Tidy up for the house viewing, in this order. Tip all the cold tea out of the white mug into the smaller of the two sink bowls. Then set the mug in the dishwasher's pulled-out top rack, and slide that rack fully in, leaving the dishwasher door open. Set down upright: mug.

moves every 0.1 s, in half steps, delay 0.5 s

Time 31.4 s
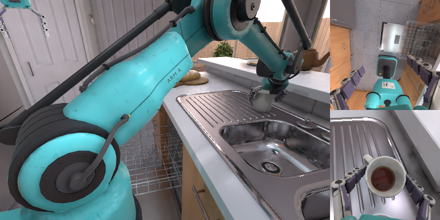C524 R620574435517577562596500473104e527491337 L360497430500600500585500553116e371470332

R499496498500500500490
R499494498500500500490
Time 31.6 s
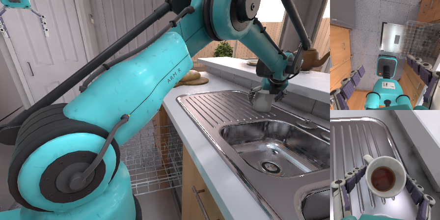C524 R620574435517577562596500473104e527491337 L360497430501600500585500553116e371470332

R498484497500500500490
R499472496
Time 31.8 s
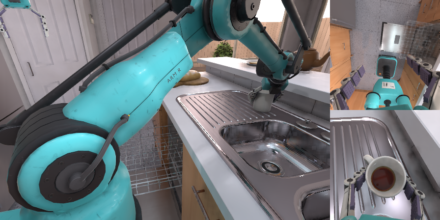C524 R620574435517577562596500473076e527491337 L360497430501600500585500553116e371470332

R495458489
R493448483
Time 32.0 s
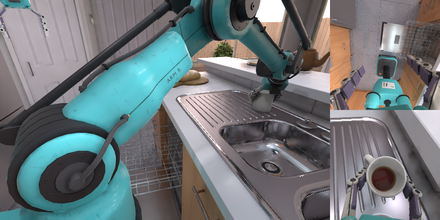C524 R620574435517577562596500473076e527491337 L360497430501600500585500553116e371470332

R489448476
R488458475
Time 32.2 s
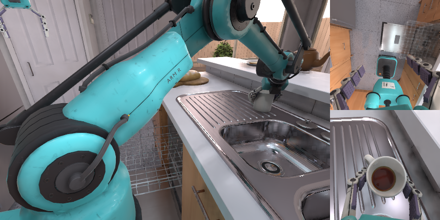C524 R620574435517577562596500473076e527491337 L360497430500600500585500553116e371470332

R492472481
hold
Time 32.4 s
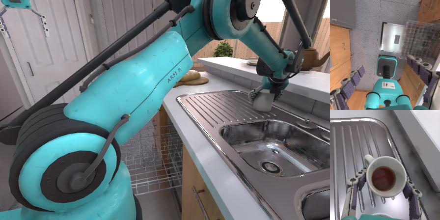C524 R620573435517577562596500473076e527490336 L360497430500600500585500553116e371470332

hold
R498494497
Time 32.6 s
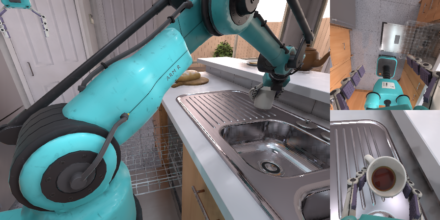C524 R619569434517577561596500473076e526488335 L360497430500600500585500553116e371470332

hold
hold
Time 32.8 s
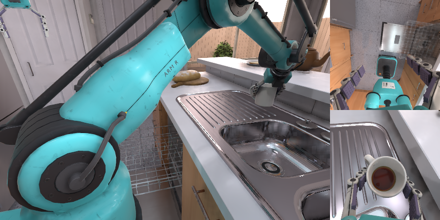C524 R619566432517577562596500473076e524485334 L360497430500600500585500553116e371470332

hold
R489492483502506499500
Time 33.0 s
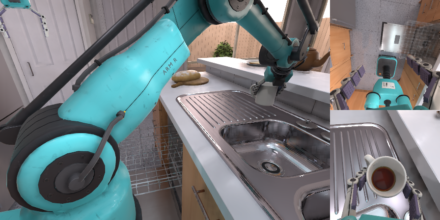C524 R618564431517577562596500473076e524484333 L360497430500600500585500553116e371470332

R476490468502514499500
R458488442499522503500
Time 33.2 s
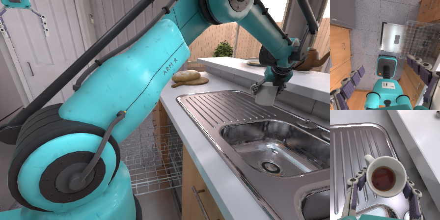C524 R618564431517577562596500473076e524484333 L360497430500600500585500553116e371470332

R440486422497528507500
R434488414494530516500
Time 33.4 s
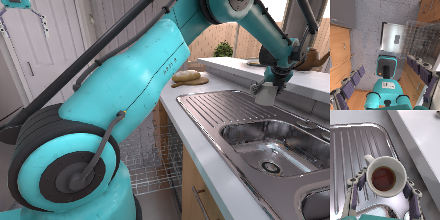C524 R618564431517577562596500473076e524484333 L360497430500600500585500553116e371470332

R434490414491528526500
R439494418489526534500
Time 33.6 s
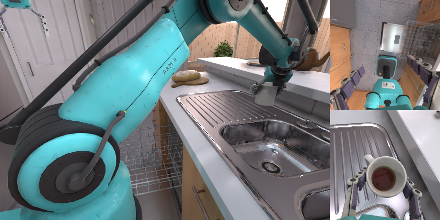C524 R618564430518577562596500472076e523483333 L360497430500600500585500553116e371470332

R442496421490526536500
R442496421491526537500
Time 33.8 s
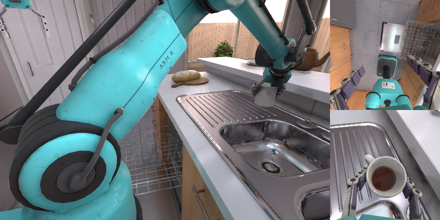C524 R615564426522576561594500466076e520478330 L360497430500600500585500553116e371470332

R440498422494526538500
R440498422495526539500
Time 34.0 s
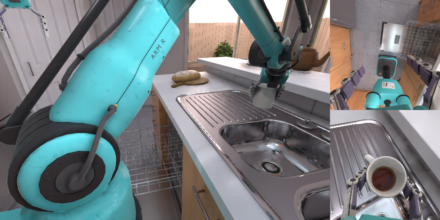C524 R609563418525578558590503457076e514471326 L360497430500600500585500553116e371470332

R441500424497526538500
R443502427499524537500
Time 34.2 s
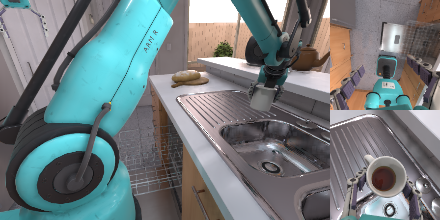C524 R603563411522582553586510450076e511467323 L360497430501600500585500553116e371470332

R447502432499524537500
R458502449501524538500
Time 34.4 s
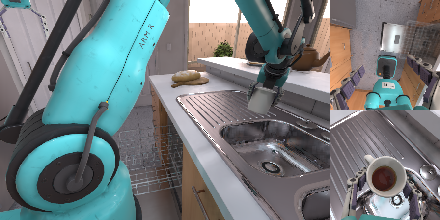C524 R598563404517585549580518442076e508464320 L360497430500600500585500553116e371470332

R472498466503526539500
R486496483504526538500
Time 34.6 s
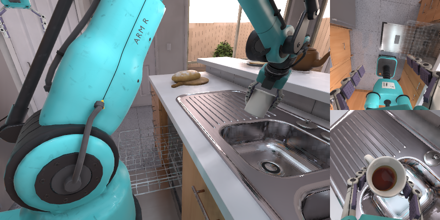C524 R593564398511587547572526436076e506462318 L360497430500600500585500553116e371470332

R494494492506526537500
R498494497508524536500
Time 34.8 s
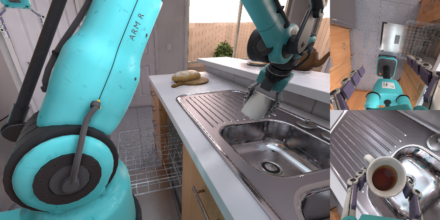C524 R588564391504589546563533430076e505460315 L360497430500600500585500553116e371470332

R498494497508524533500
R498492497510522532500
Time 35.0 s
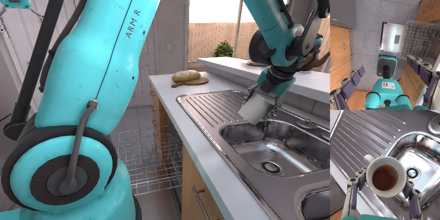C524 R584565386498589546553540426076e504460313 L360497430500600500585500553116e371470332

R496492498510522529500
R499492498512520528500
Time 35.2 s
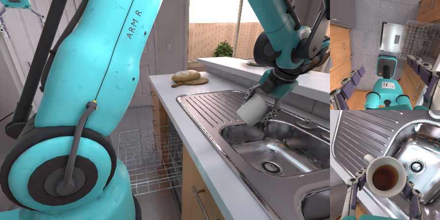C524 R582565384491587548542547422076e506460313 L360497430501600500585500553116e371470332

R499492498512520528500
R499492498515520529500
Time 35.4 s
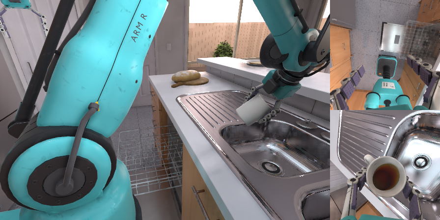C524 R582565384485585551530553420076e508462313 L360497430501600500585500553116e371470332

R498492497515522529500
R498492497515522526500
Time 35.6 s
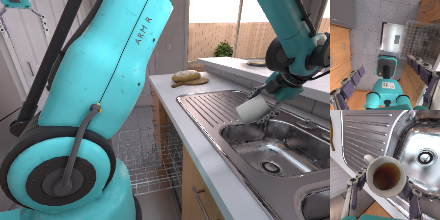C524 R582565384481582554518557420076e511463312 L360497430501600500585500553116e371470332

R496492498515522526500
R499492498515520526500
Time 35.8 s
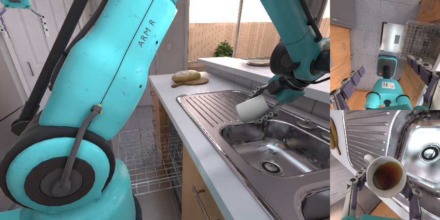C524 R582565384477578558508561421076e513464312 L360497430501600500585500553116e371470332

R499494498518520526500
R499494498520520525500
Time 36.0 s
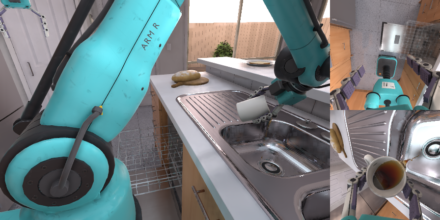C524 R582565384474573563497564423076e515466312 L360497430501600500585500553116e371470332

R499494498520522525500
R499492498520522523500
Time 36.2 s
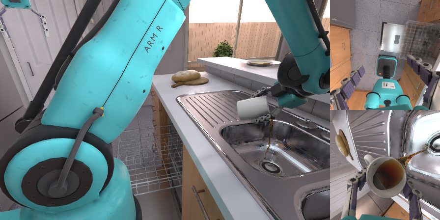C524 R582565384473568568486567427076e517467311 L360497430501600500585500553116e371470332

R499492498520522523500
R501492497522522521500
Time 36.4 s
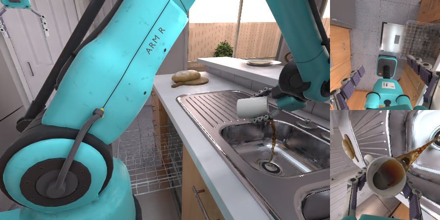C524 R581565385473563573475569432076e518468310 L360497430501600500585500553116e371470332

R501492497523522523500
R499492498526522524500
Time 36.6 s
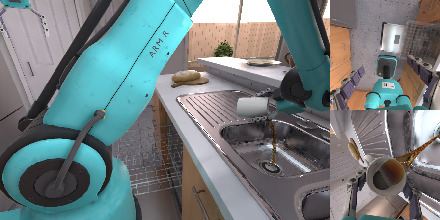C524 R582565385473556578466570438076e520469310 L360497430501600500585500553116e371470332

R499492498527524523500
R499492498529524521500
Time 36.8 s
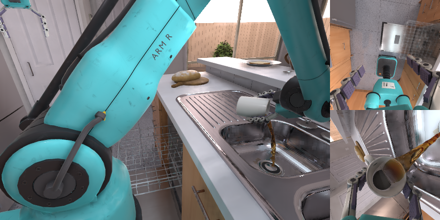C524 R582564385474549583456571445076e522471309 L360497430501600500585500553116e371470332

R499494498528524520500
R501494497525520515500
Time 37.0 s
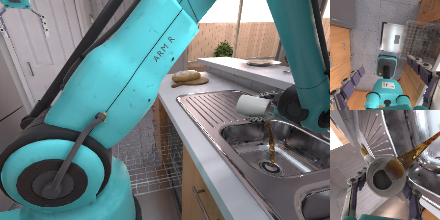C524 R582564385477542588447571453076e524472308 L360497430501600500585500553116e371470332

R501494497520516511500
hold
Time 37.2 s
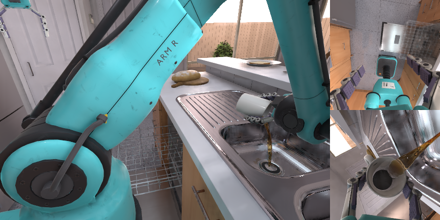C524 R582564385481533592439570462076e526474308 L360497430501600500585500553116e371470332

hold
hold
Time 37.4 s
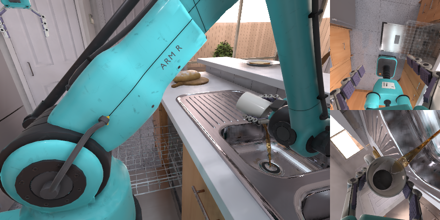C524 R582564385487524596432568474076e528476308 L360497430501600500585500553116e371470332

hold
hold
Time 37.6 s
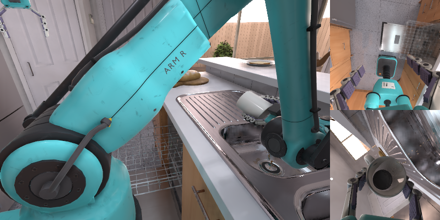C524 R582564385493515599427566484076e530478308 L360497430501600500585500553116e371470332

R496496498
hold
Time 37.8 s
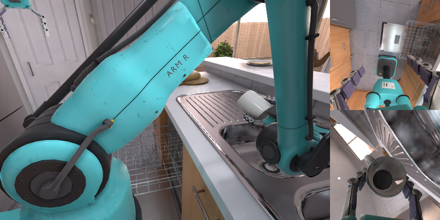C524 R582563385496511599425565490076e531480308 L360497430500600500585500553116e371470332

hold
hold
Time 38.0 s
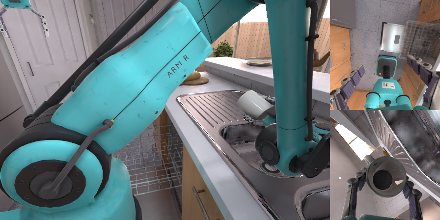C524 R582563385496510599424565490076e531480308 L360497430500600500585500553116e371470332

R498496497492500496500
R498496497483500490500
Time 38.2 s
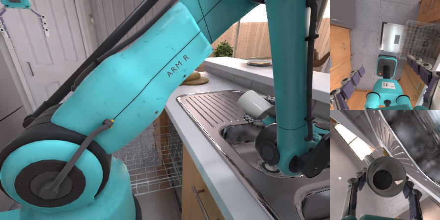C524 R582563385496510599424565490076e531480308 L360497430500600500585500553116e371470332

R498496497472502483500
R496496498465502480500
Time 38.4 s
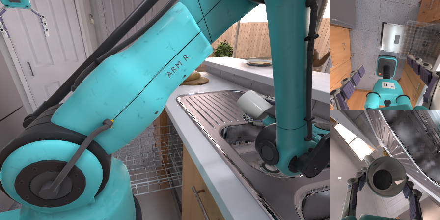C524 R582564385496511599424565490076e531480308 L360497430500600500585500553116e371470332

R491496501461500478500
R484496508461496478500
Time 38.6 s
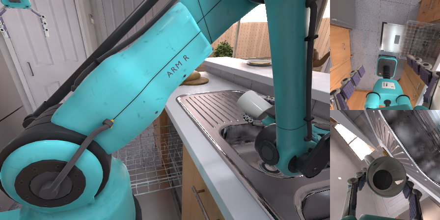C524 R582564385496511599424565490076e531480308 L360497430500600500585500553116e371470332

R472494516463490477500
R462494523465486478500
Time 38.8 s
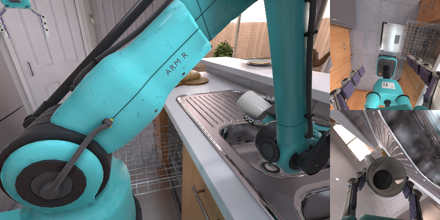C524 R582564385496515599426566487076e530478308 L360497430500600500585500553116e371470332

R453492530467482476500
R445490537469478475500
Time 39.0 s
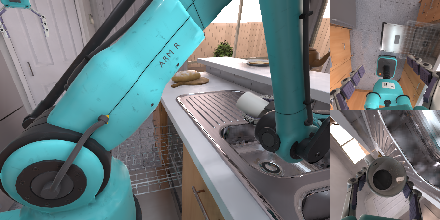C524 R582564385498526597430569480076e525473308 L360497430500600500585500553116e371470332

R437488543470476477500
R430488550471474476500
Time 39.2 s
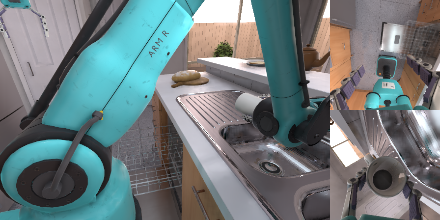C524 R581564386499538592435570470076e519468308 L360497430500600500585500553116e371470332

R420486557473474475500
R413486564473474475500
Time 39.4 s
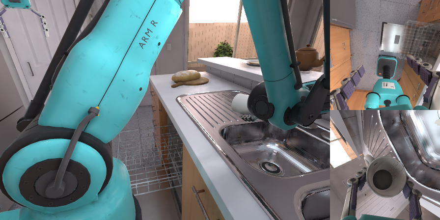C524 R578564388498549587442571460076e513464309 L360497430500600500585500553116e371470332

R410486566474474472500
R408486567475474471500
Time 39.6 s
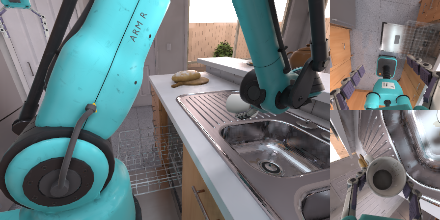C524 R573564392497558582450570449076e507461310 L360497430500600500585500553116e371470332

R408486567479474469500
R408486567480474470500
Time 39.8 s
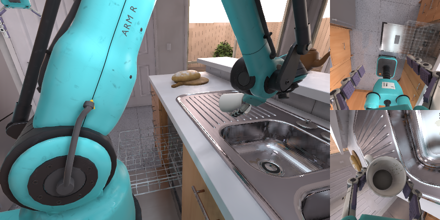C524 R567563396495566575460568438076e502458312 L360497430500600500585500553116e371470332

R408488567481474469500
R408488567481474469500
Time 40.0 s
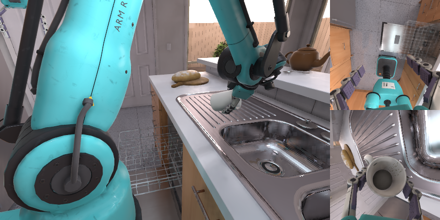C524 R560563402495573569471565429076e496456313 L360497430500600500585500553116e371470332

R408490567483474468500
R408490567485474467500
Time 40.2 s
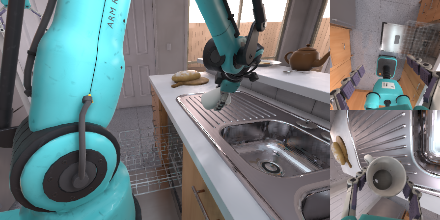C524 R554562407496577563480561424076e490454314 L360497430500600500585500553116e371470332

R407492570486474466500
R407494570486476466500
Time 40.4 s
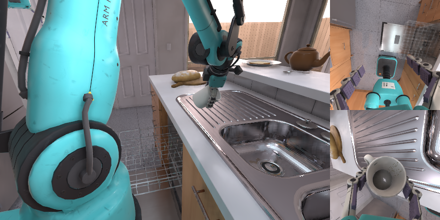C524 R543561415500583556495556417076e486453315 L360497430500600500585500553116e371470332

R407494570488476465500
R409496569490474463500
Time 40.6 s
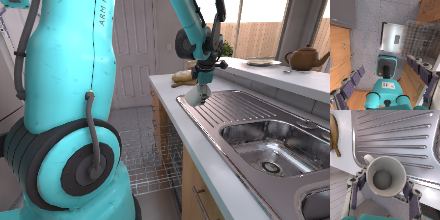C524 R535561422504586550507550414076e482453316 L360497430500600500585500553116e371470332

R409500569491474462500
R409502569492474464500
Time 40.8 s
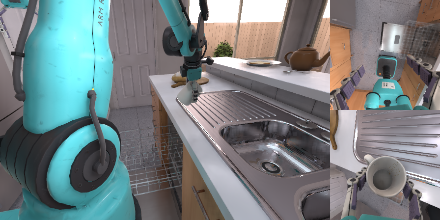C524 R527561428510588546520544412076e479453319 L360497430500600500585500553116e371470332

R407506570494474463500
R407508570494474463500
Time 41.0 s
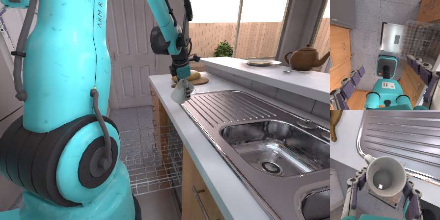C524 R519561435516589543531537412076e477454322 L360497430500600500585500553116e371470332

R407514570497474463500
R407520570498474465500
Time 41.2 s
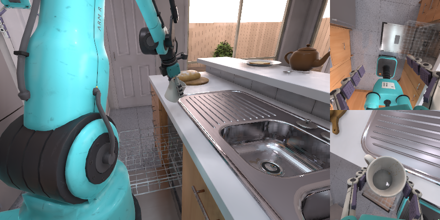C524 R511561441523588541542529414076e474455326 L360497430500600500585500553116e371470332

R405528574500472476500
R404536575501470487500
